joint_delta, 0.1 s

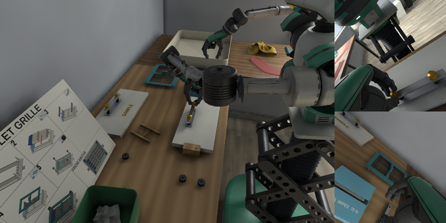R joints 75 104 -67 136 71 -57 41, 411 -342 155, 0 -1 -100, 100 0 0, 34, tips 14 23 124, 24 71 126, 7 72 126, -10 40 66, -21 39 60. L joints 92 10 -92 65 120 -101 -117, 446 -10 78, -1 -2 -100, 99 11 -1, 8, tips 18 -34 125, 24 -59 126, 6 -56 124, -10 -43 56, -22 -42 51. Torso joints 224. Camera 334 862 638, 21 -79 -57, -97 -25 0

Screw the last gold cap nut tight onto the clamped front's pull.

R501502500502501500500501t500500500i500500500m500500500r500500500l500500500 L518452472470474436370492t495474488i497513495m500507496r500500500l500500500
